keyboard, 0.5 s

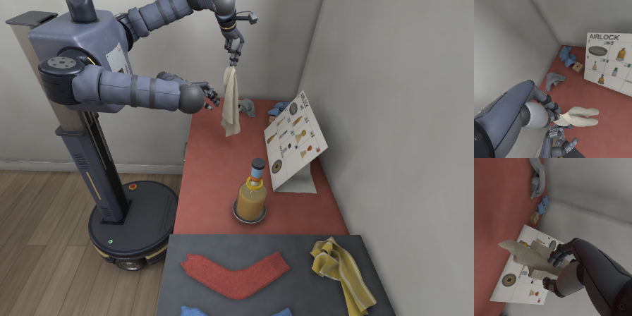R -56 580 940, 76 42 -49, 54 0 84, 28, tips 15 25 124, 24 69 125, 6 69 126, -10 40 66, -21 39 59. L 18 388 953, -8 98 -15, -46 -17 -87, 0, tips 13 -42 125, 23 -50 125, 7 -48 125, -10 -43 56, -22 -42 51. Base. Camera 1572, 6 69 72, 100 -8 0

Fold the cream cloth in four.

R> d19 f11 s11 x1
